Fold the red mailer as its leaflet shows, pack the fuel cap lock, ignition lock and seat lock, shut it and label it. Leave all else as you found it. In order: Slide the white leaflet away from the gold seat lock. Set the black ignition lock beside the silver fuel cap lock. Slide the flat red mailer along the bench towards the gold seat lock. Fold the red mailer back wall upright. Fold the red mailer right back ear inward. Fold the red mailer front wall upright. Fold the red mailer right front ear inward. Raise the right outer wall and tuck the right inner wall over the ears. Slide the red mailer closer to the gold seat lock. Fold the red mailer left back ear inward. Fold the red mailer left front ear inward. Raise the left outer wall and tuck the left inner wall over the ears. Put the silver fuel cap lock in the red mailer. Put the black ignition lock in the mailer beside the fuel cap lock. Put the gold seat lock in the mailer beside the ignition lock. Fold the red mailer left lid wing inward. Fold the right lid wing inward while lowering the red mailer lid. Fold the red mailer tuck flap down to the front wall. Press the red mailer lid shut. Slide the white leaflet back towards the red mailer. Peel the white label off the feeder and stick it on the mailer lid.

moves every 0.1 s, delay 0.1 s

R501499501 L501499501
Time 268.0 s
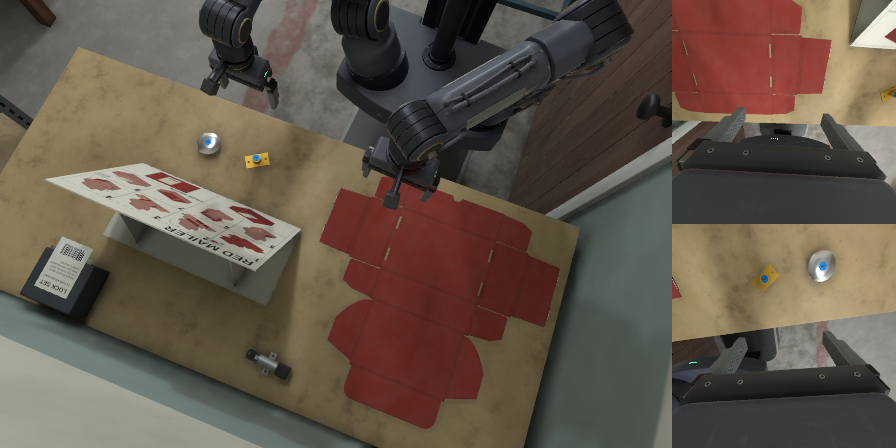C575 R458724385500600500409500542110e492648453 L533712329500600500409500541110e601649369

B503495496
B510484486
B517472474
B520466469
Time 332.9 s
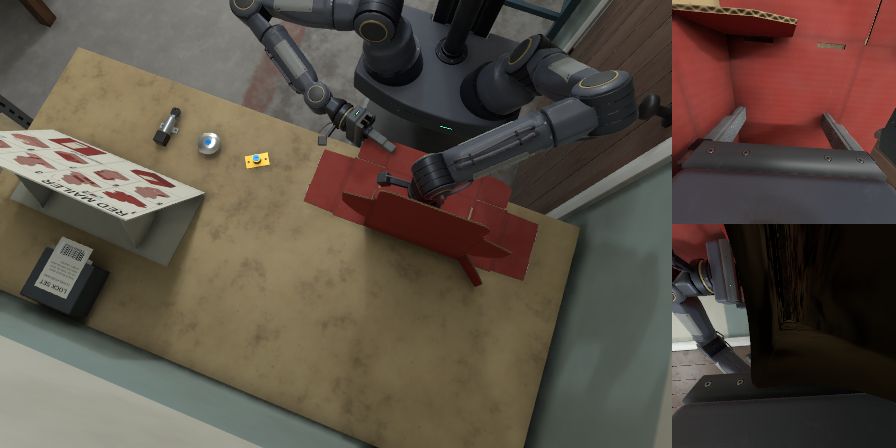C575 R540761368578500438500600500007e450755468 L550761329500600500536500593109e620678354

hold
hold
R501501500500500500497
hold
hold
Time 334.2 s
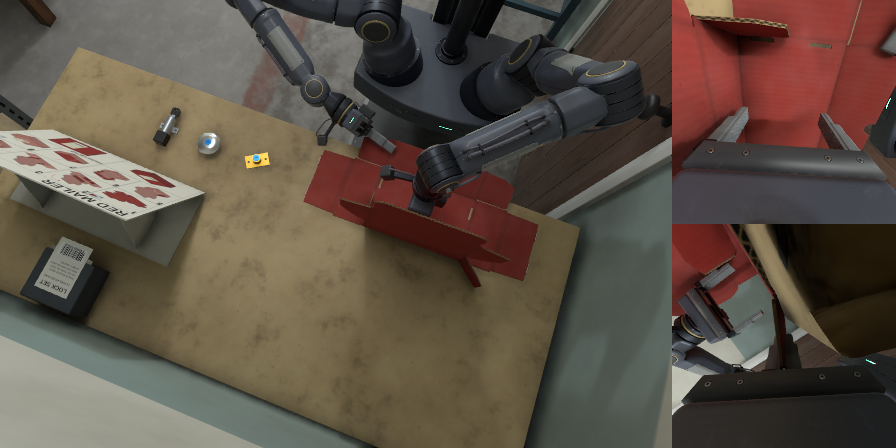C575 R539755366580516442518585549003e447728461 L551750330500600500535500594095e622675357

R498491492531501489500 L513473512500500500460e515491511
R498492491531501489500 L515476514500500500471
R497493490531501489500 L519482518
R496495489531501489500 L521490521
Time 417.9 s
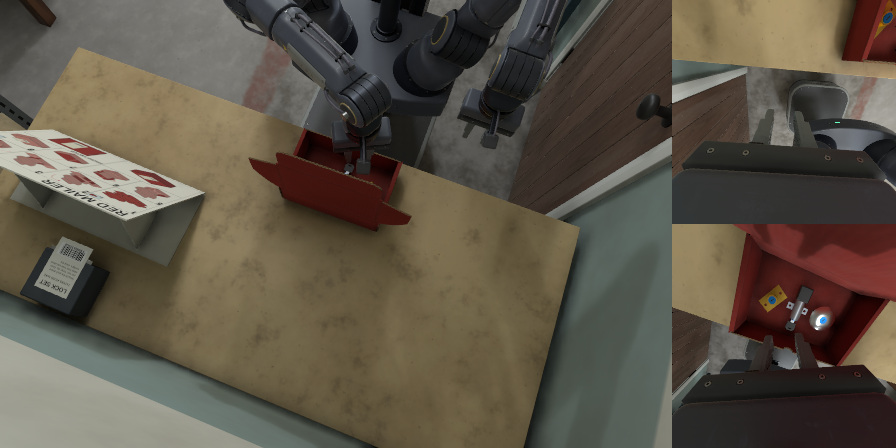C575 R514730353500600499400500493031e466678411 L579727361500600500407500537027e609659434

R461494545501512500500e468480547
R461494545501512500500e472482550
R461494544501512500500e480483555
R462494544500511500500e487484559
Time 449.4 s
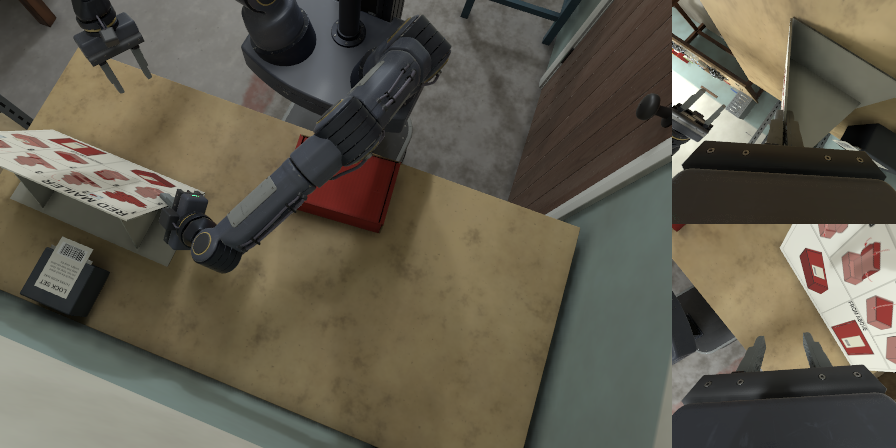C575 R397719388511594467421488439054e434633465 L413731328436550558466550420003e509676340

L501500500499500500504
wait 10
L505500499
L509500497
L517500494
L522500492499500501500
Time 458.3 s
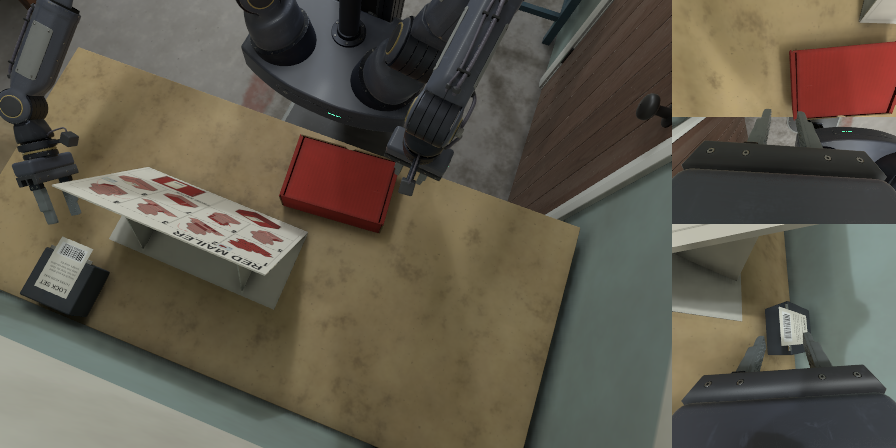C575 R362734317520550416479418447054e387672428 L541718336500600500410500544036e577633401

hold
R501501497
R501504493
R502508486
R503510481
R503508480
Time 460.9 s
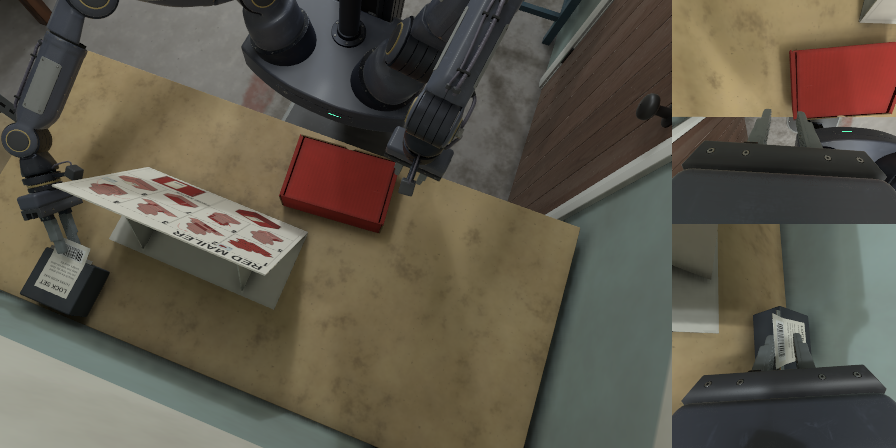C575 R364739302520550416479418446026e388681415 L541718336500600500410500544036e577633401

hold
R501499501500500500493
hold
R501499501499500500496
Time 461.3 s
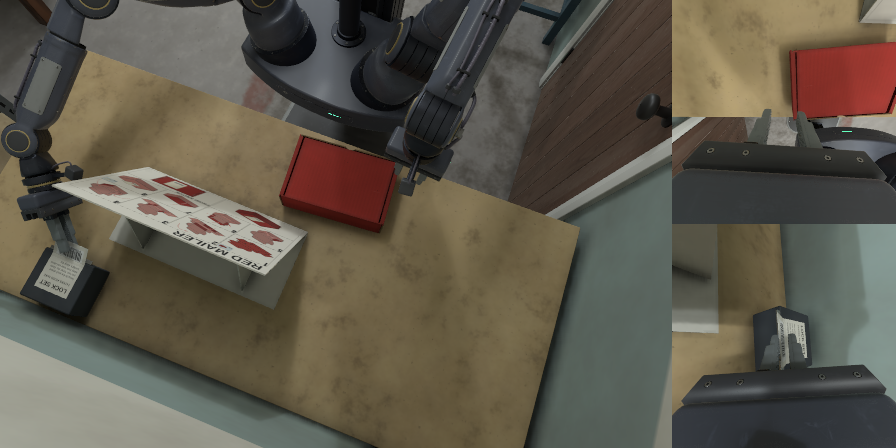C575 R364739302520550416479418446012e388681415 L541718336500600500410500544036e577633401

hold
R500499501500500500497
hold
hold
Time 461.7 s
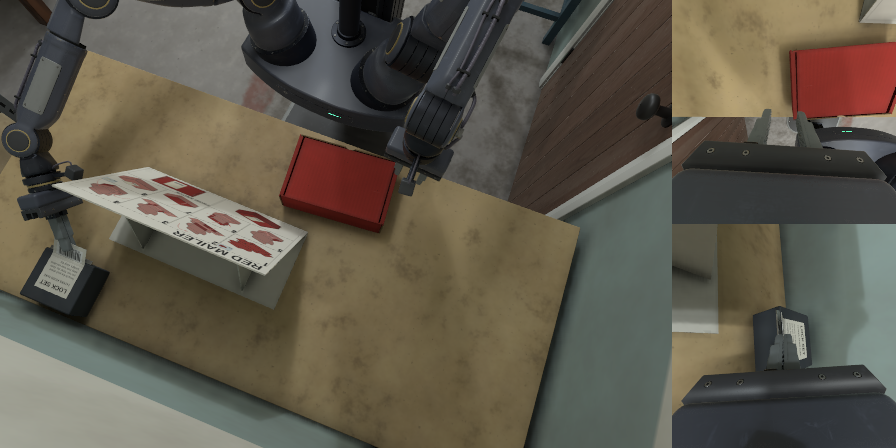C575 R364739302520550416479418447000e388681415 L541718336500600500410500544036e577633401

hold
hold
R500497501501500500500
R500493501
R500488502503500499500
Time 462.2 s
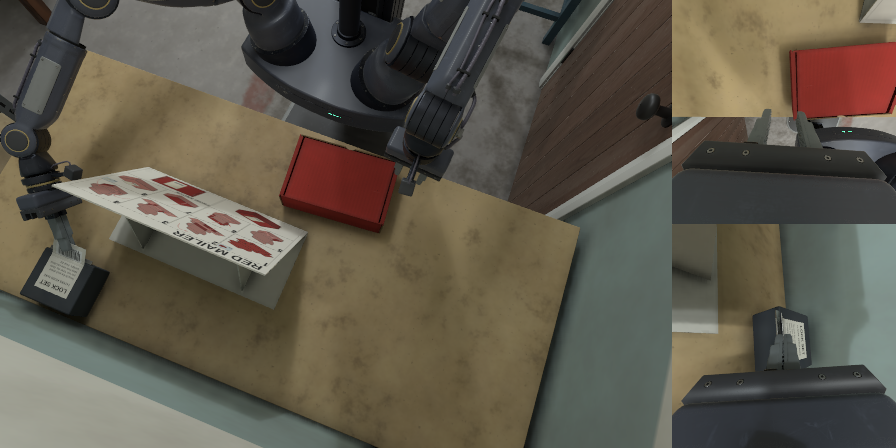C575 R364738302521550416478419446000e388681415 L541718336500600500410500544036e577633401

R500484502504500499500
R501478500506500498500
R500475498507500497500
R500472496508500497500
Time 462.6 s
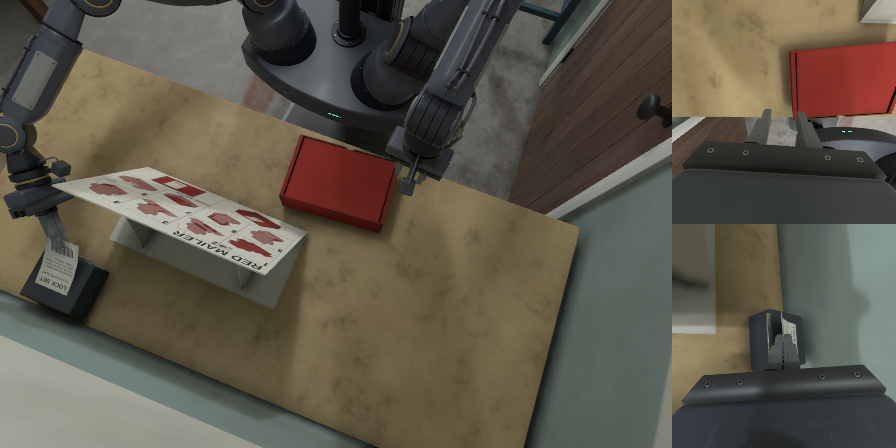C575 R363730302522556420476424440000e392676411 L541718336500600500410500544036e577633401

R499471496509500497500
R500466497509500496500
R498464502509500496500
R491469516
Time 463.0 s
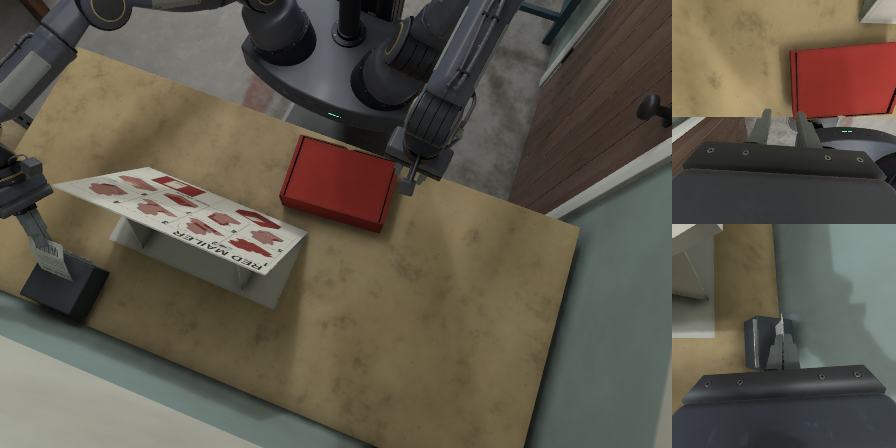C575 R363718300525564427472433431000e396676405 L541718336500600500410500544036e577633401

R484479532500500500500
R482488546496500502500
R488495552496500502500e496466547
R500499553e503465546
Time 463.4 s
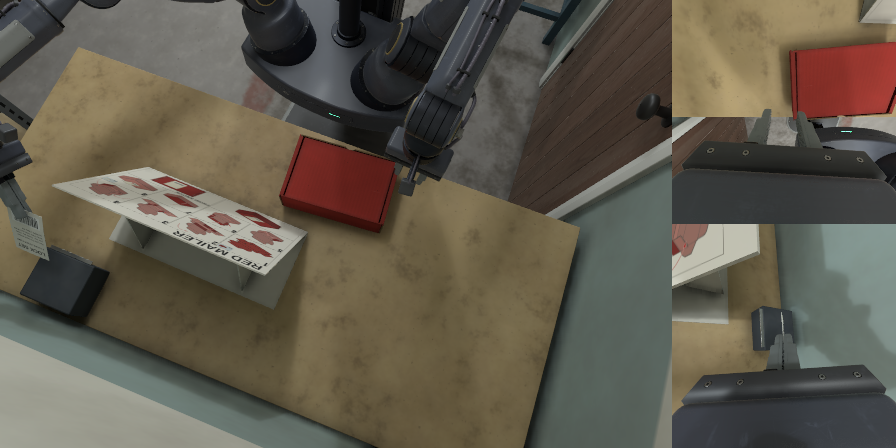C575 R356710315525564427473433431000e395670413 L541718336500600500410500544036e577633401

R510500554 L501500500
R517500553501499499500
R520501554503499499500
R521500554503500499500
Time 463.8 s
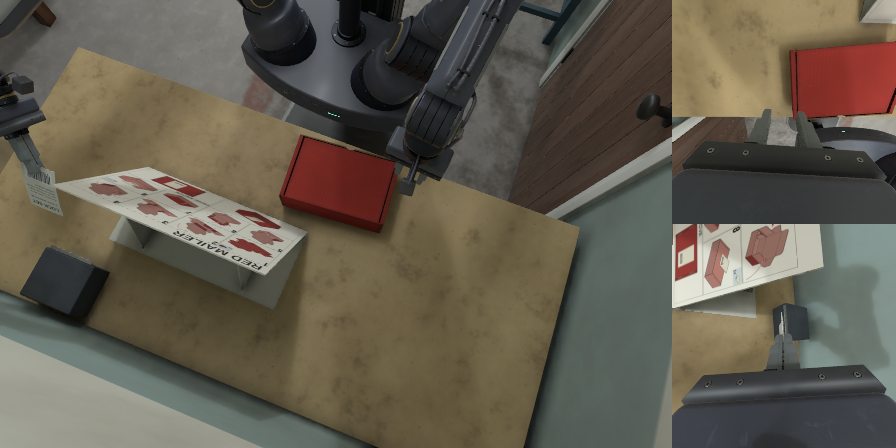C575 R360711337525564427473433431000e398656432 L541718336500600500410500544036e577633401

R521500552503500499500
R520501553503499499500
R520501552503499499500
R520501552
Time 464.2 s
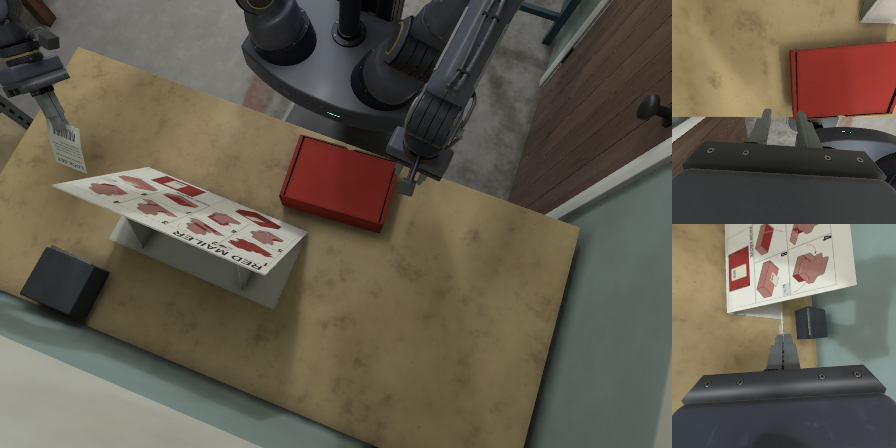C575 R369711360525566430472435429000e408645448 L541718336500600500410500544036e577633401

R519500550502499498500
R515500539502499498500
R510500526
R505500514501500500500
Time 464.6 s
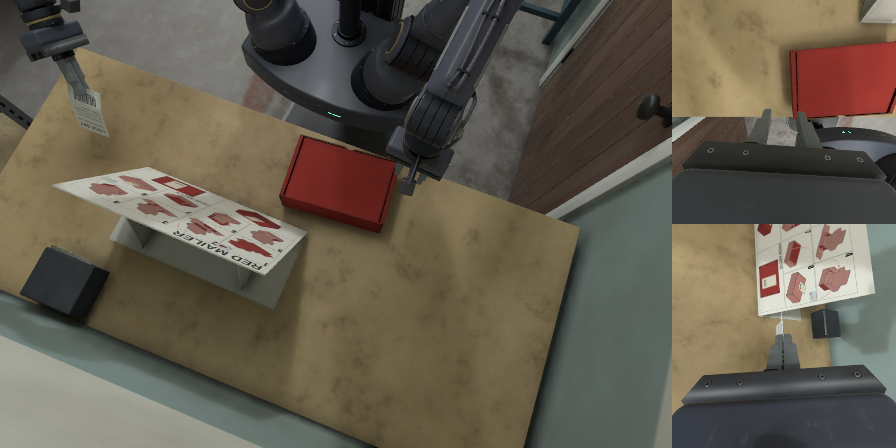C575 R376711379526568431471438427000e420638458 L541718336500600500410500544036e577633401

R502500504501500500500
hold
hold
hold
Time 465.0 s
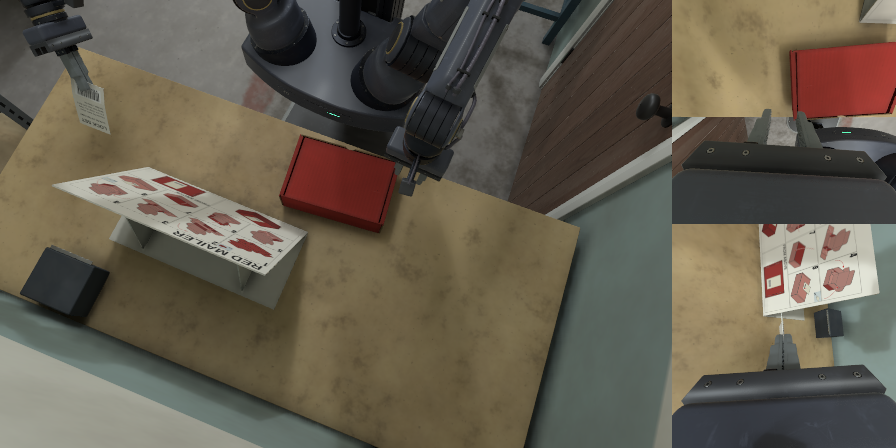C575 R376712380526568432471438427000e420638458 L541718336500600500410500544036e577633401

R501499501
B496500500
B485500500
B469501500
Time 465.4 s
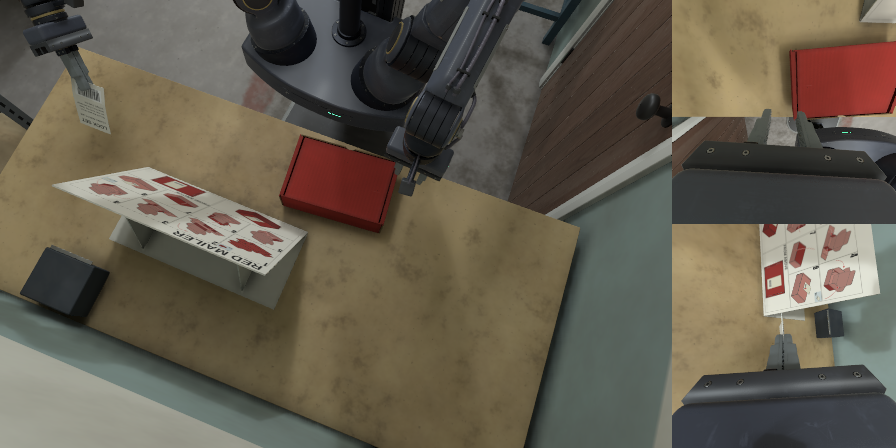C575 R377712382527568432471439427000e422637461 L542718337500600500410500544036e578633403

B455501500
B446501500
B445501501
B448501501
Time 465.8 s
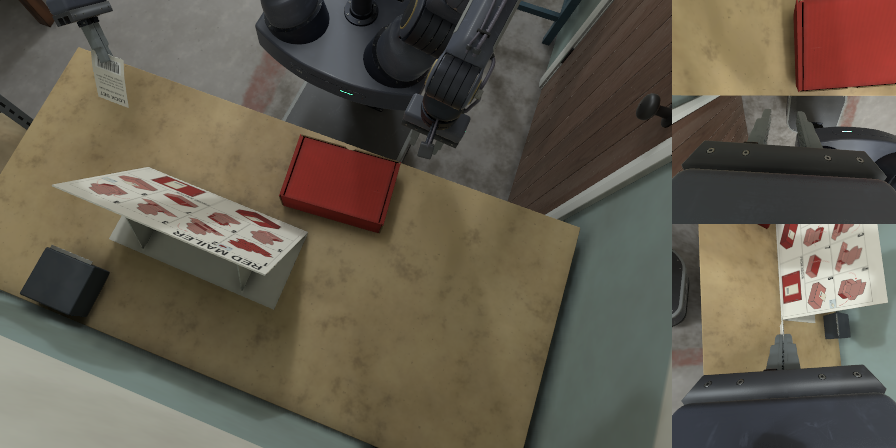C575 R386711399526568432471438427000e429637474 L551718355500600500410500544036e585633417

B456501500
B468501500
B485500500
hold
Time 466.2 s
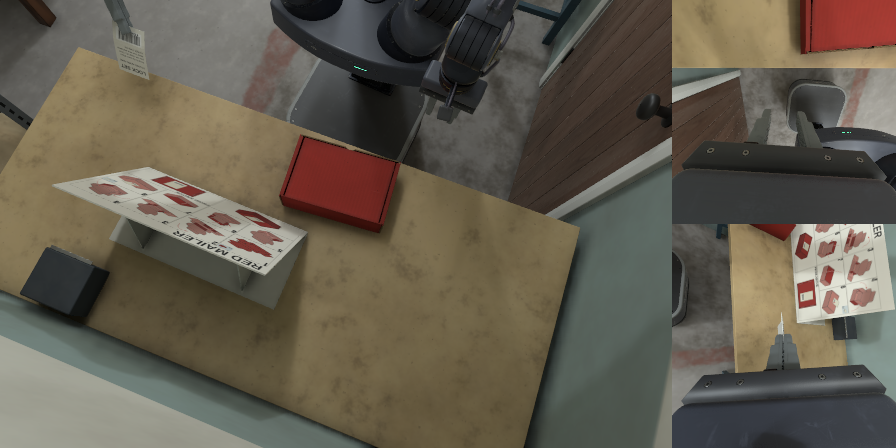C575 R395711415526568432471438427000e438637492 L559717370500600499410500544036e594633435

hold
hold
hold
R510499496
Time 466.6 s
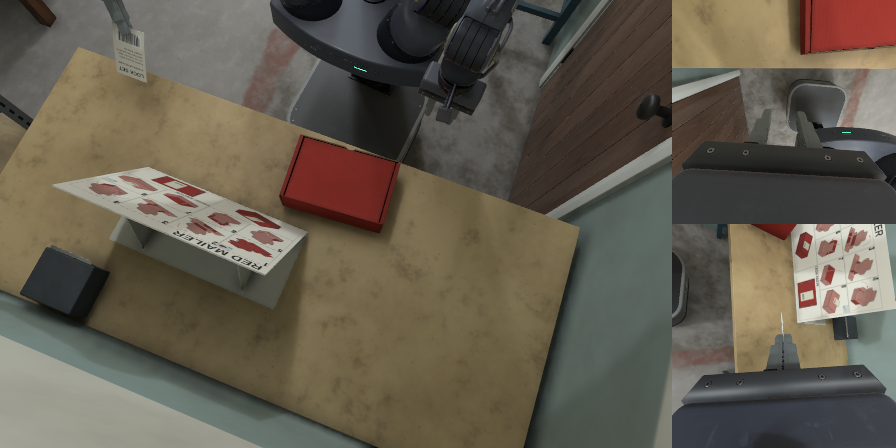C575 R394712413527568432471438427000e437638491 L558718369500600500410500544036e594633434

R520500489
R534500479500499500500
R544500472
R550499469500499500500
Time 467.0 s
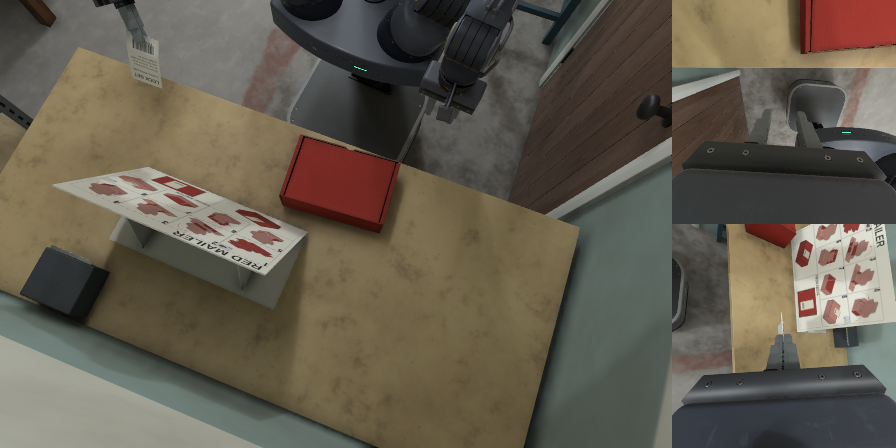C575 R407712405527568432471438427000e441636492 L558718369500600500410500544036e594633434

R551500469500499500500
R552500468500498500500
R552500468
R552500468
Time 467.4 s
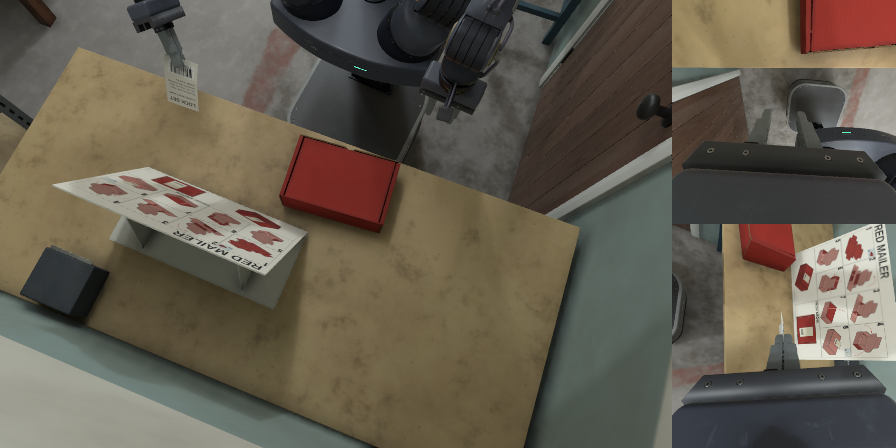C575 R429712391529568433473439426000e443635492 L559718369500600500410500544036e594633434

R552500468499499500500
R552500468
R551500469500499500500
R551500468500498500500
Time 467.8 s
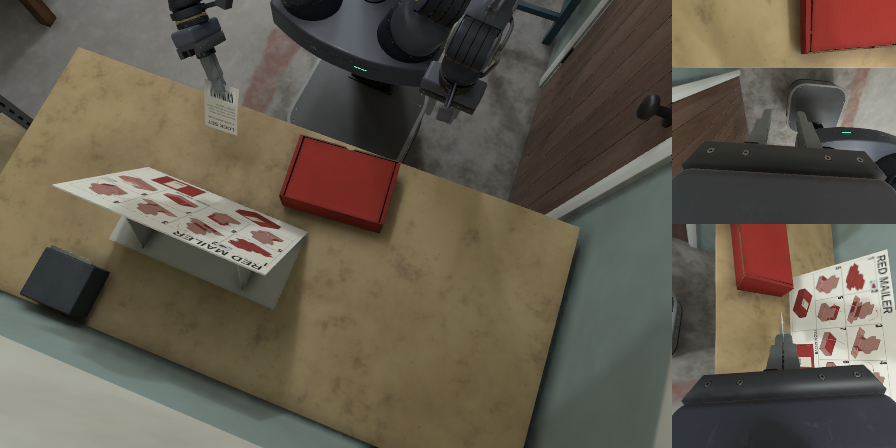C575 R451713377530568433474439425000e440636485 L559718369500600500410500544036e594633434

R551500468
R552500468
R552499468500499500500
R552499468
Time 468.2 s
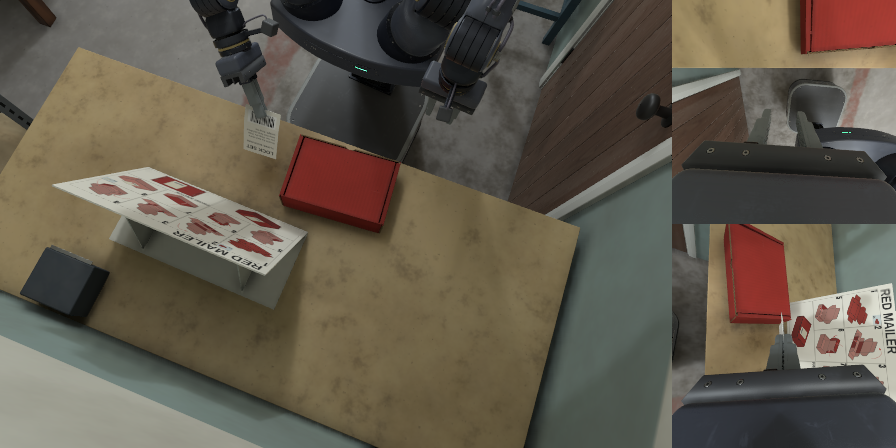C575 R470713364531568434475439425000e440637474 L559718369500600500410500544036e594633434

R552500468499499500500
R552500469499499500500
R551501470
R541505475500499500500
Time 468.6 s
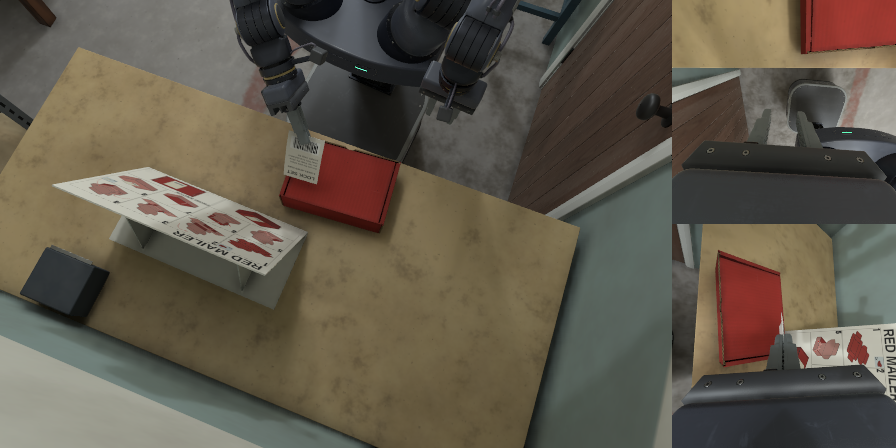C575 R492714350532569434477438425000e450637457 L559718369500600500410500544036e594633435

R530509482
R514510492
R505508499
R500505501
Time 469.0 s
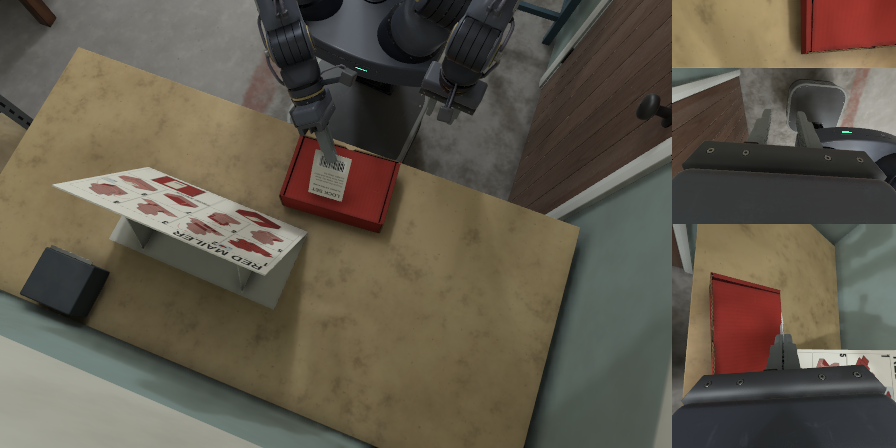C575 R503717343532569435478439424000e459639446 L559718369500600500410500544036e594633435

hold
hold
hold
hold
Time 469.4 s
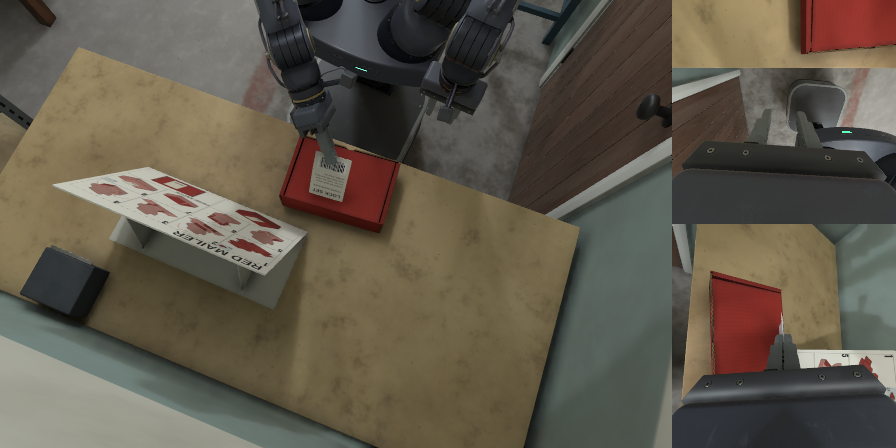C575 R503718343532569435477439424000e459639445 L559718369500600500410500544036e594633435

R499499502
R498499501
R498499501
hold
hold
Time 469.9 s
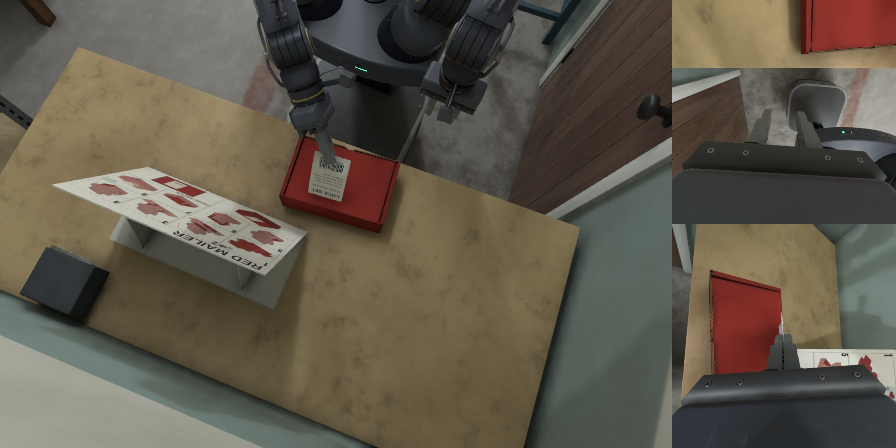C575 R502718343532569435477438424000e459639445 L559718369500600500410500544036e594633435

R500502501
R500504501
R500507501
R500509503
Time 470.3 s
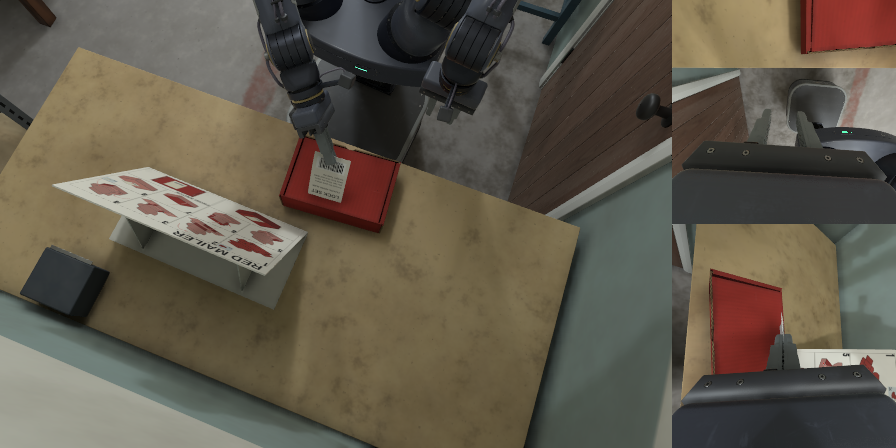C575 R502720343532569435477439424000e459640444 L559718369500600500410500544036e594633435

R501511507
R503511510
R504511512
R503511512
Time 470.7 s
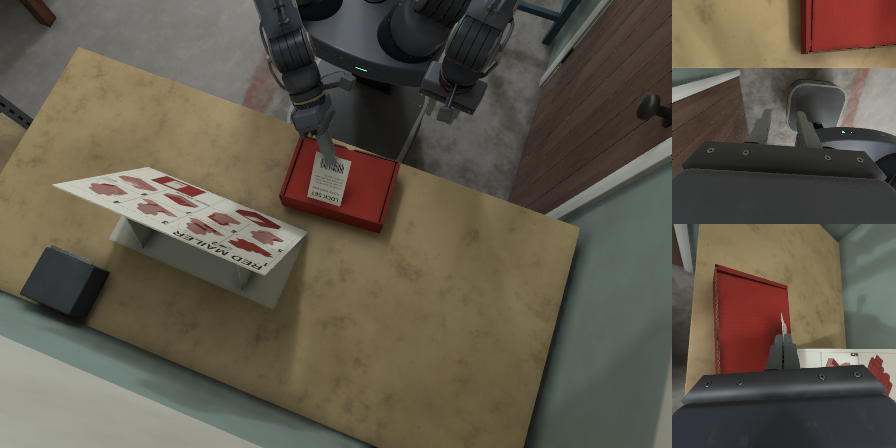C575 R503724345532569435477439424000e459640444 L559718369500600500410500544036e594633435

R502512512
R503514511
R503514509
R502514508
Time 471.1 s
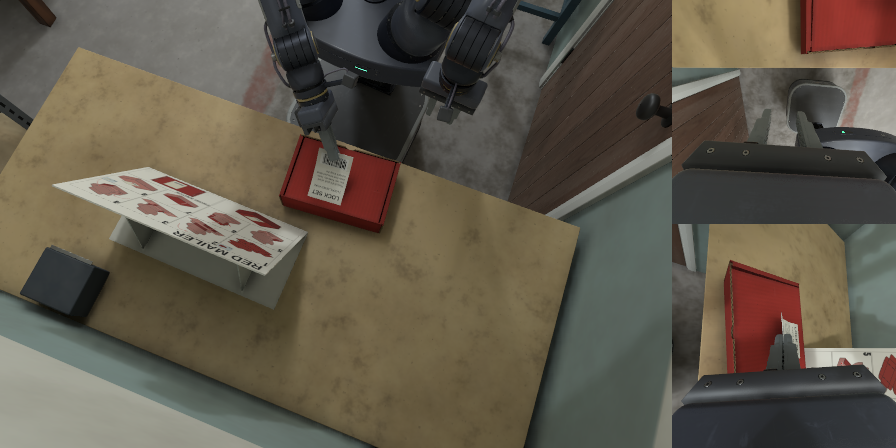C575 R504730350532569435477438424000e460640444 L559718369500600500410500544036e594633435

R501515507
R501515506
R500512504
R500507503500500500514
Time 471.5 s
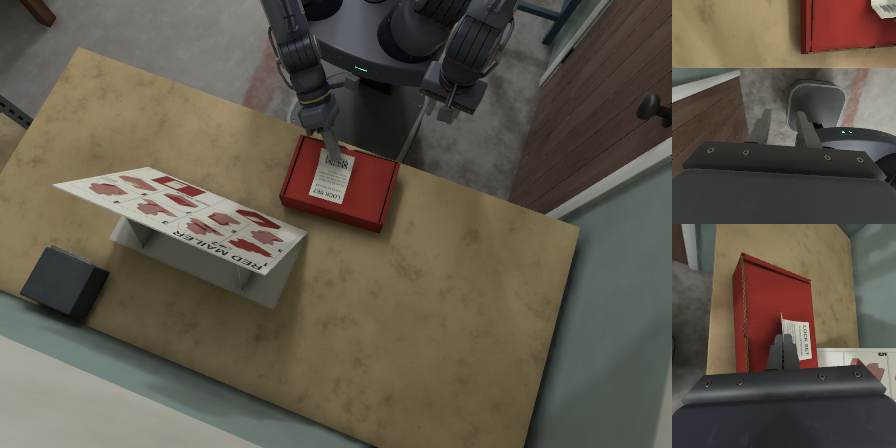C575 R505736352532569435477438424000e461641441 L559718369500600500410500544036e594633434

R500503502
hold
hold
hold
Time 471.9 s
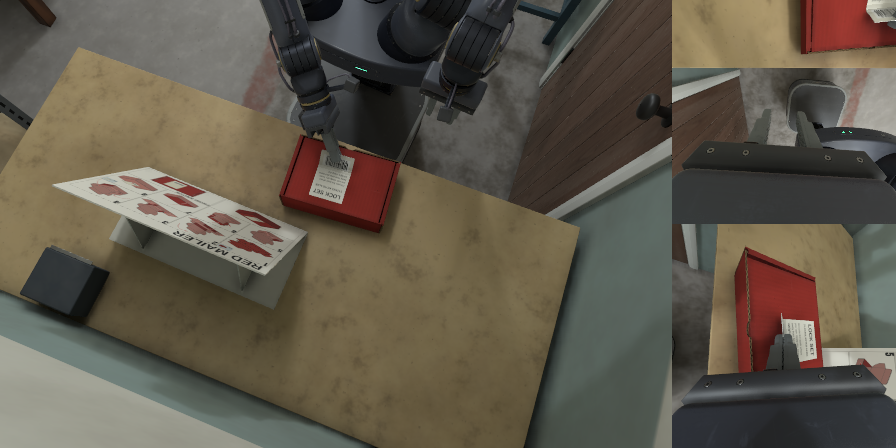C575 R505738353532568435477438425007e462642440 L559718369500600500410500544036e594633435

hold
hold
hold
R498496504
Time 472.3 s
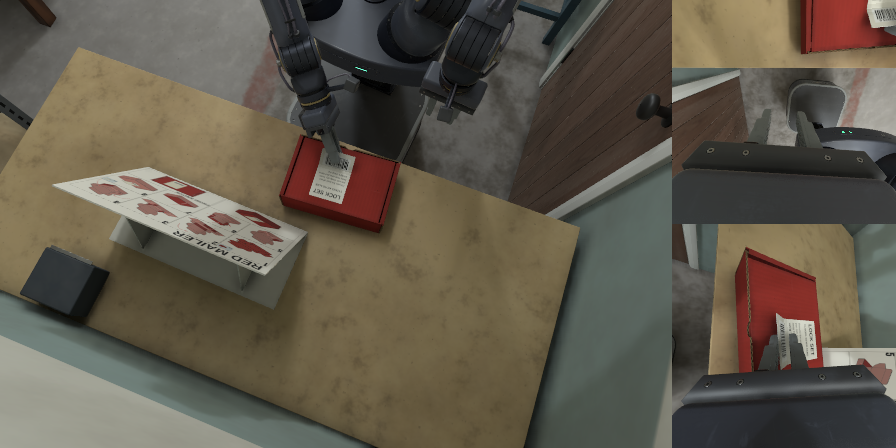C575 R505738353532569435477439424014e462642440 L559718369500600500410500544036e594633435

R496493507500500500495
R494488512502501501500
R494486513507502504495
R499491508515505508497
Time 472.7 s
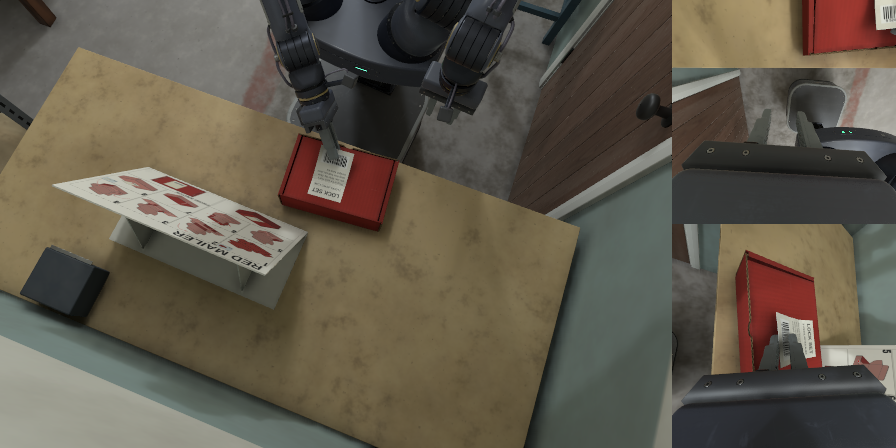C575 R504736355531570435477439424009e461640443 L559718369500600500410500544036e594633435

R503498500521509512500
R506501496525511516497
R505502496528511517500
R504507496524509515500
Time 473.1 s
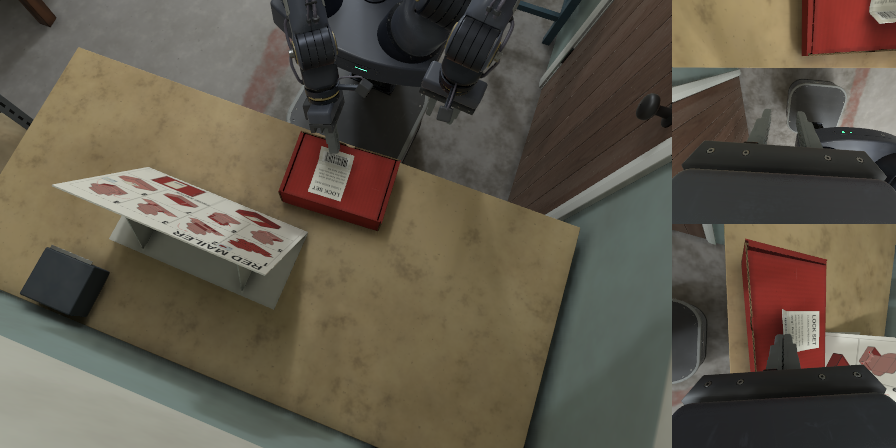C575 R505734356509591459476462410000e484640442 L559718369500600500410500544036e594633434

R502516494517507511500
R500519496509504506500
R499516498
R499510500
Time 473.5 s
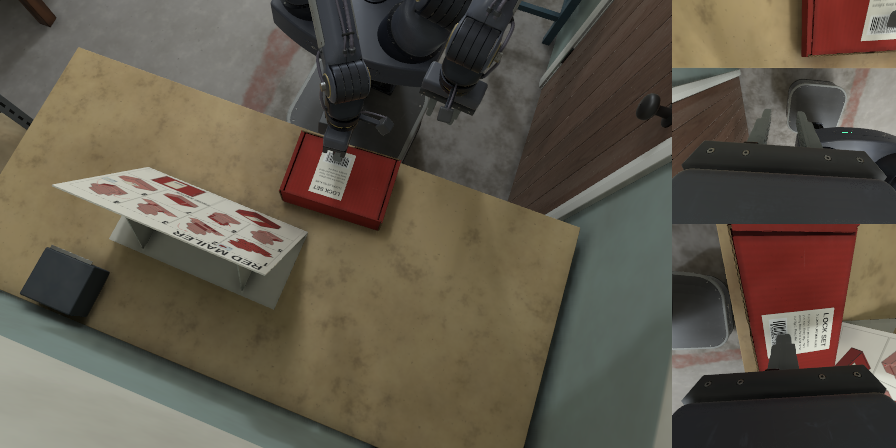C575 R505739354494598480472479406000e492647434 L559718369500600500410500544036e594633434

R500507501
R499499499
R498490495
R495489486
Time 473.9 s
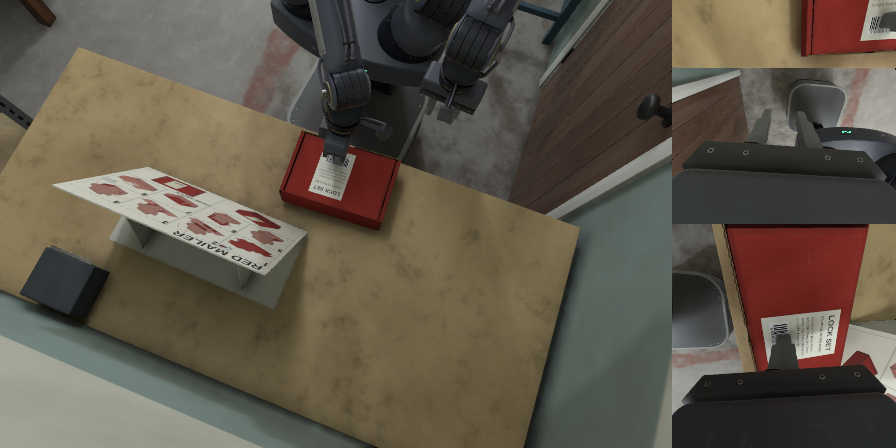C575 R505742353494598480472479406000e492648432 L559718369500600500410500544036e594633435

R492494478
R493502480
R496507489
R499507497
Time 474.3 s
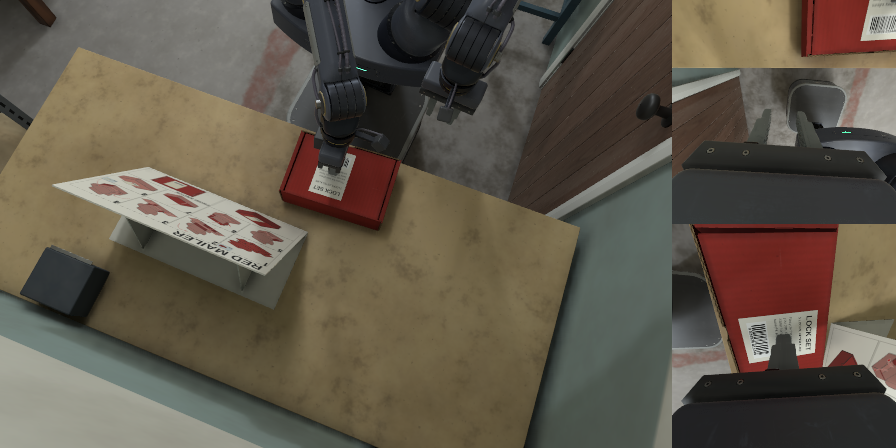C575 R503740346494598481472480406000e491651427 L559718369500600500410500544036e594633434

R499505500
R499498499
R498491495
R495490486
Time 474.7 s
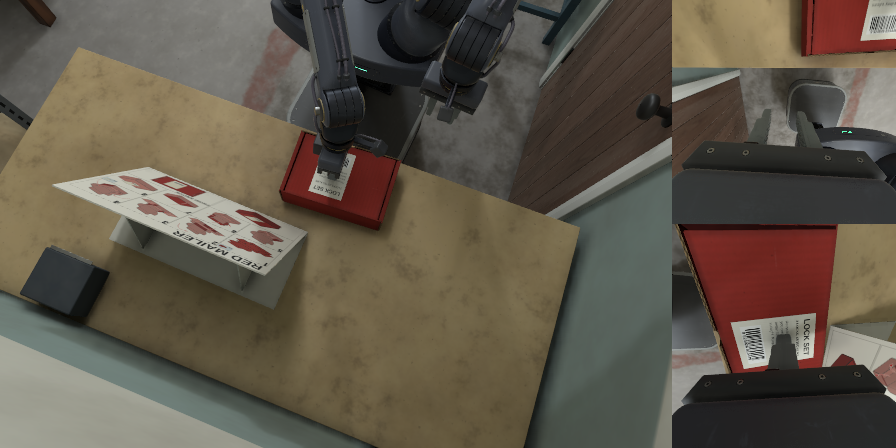C575 R503742344494598480472479406000e491653426 L559718369500600500410500544036e594633435

R492494478
R493502480
R496507489
R499507497
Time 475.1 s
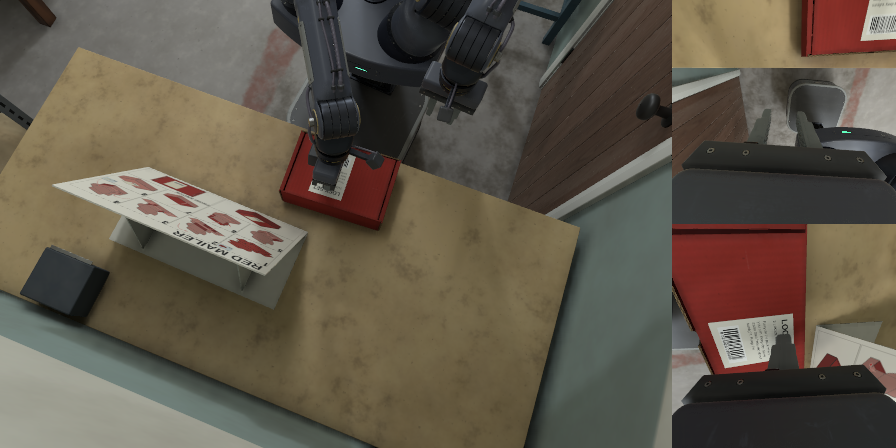C575 R500740336494598480472479406000e490657421 L559718369500600500410500544036e594633435

R499505500
R500503501
hold
hold
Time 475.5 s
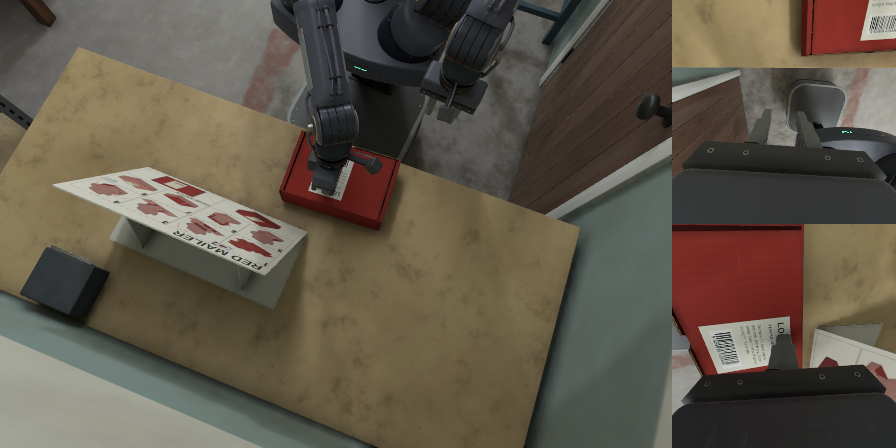C575 R500742335494598480472479406000e490659420 L559718369500600500410500544036e594633435

R500497502500500500540
R500489504
R501476509
R501466515500500500540e501482518
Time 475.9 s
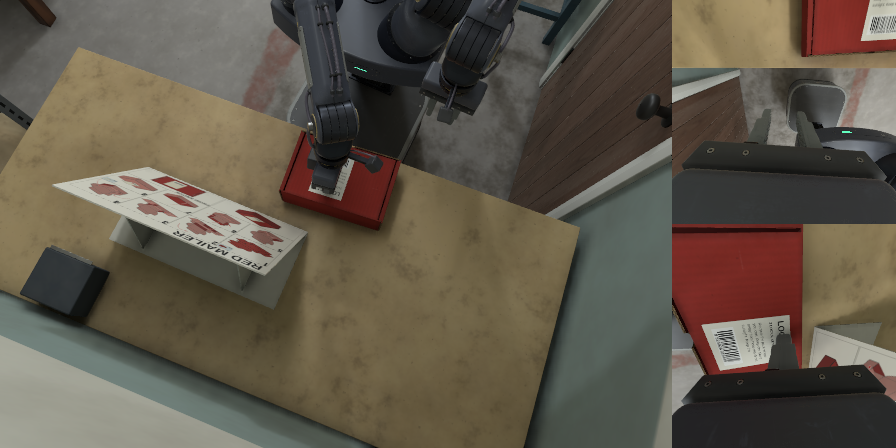C575 R500739336494598480472479406000e489658421 L559718369500600500410500544036e594633434

R499463524500500500540
R496466532500500500540
R494469539500500500527
R492472541
